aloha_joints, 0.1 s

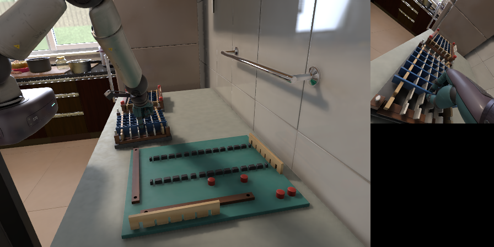R joints 18 64 44 112 10 9 -95, 404 249 61, -1 6 -100, 2 100 6, 0, tips 15 37 124, 17 52 126, 6 44 66, -9 40 60, -20 39 56. Torso joints 739. Base. Camera 490 -651 437, 10 91 -40, 99 -13 -6
[0.314, 1.117, 0.769, 1.947, 0.177, 0.161, -1.656, 0.00, 0.015, 0.037, 0.124, 0.017, 0.052, 0.126, 0.006, 0.044, 0.066, -0.009, 0.040, 0.060, -0.020, 0.039, 0.056, 0.739, 0.000, 0.000, 0.000]

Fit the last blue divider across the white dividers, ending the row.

[0.312, 1.133, 0.765, 1.941, 0.171, 0.154, -1.661, 0.00, 0.016, 0.046, 0.122, 0.019, 0.042, 0.122, 0.006, 0.044, 0.066, -0.010, 0.040, 0.060, -0.020, 0.038, 0.056, 0.739, 0.000, 0.000, 0.000]
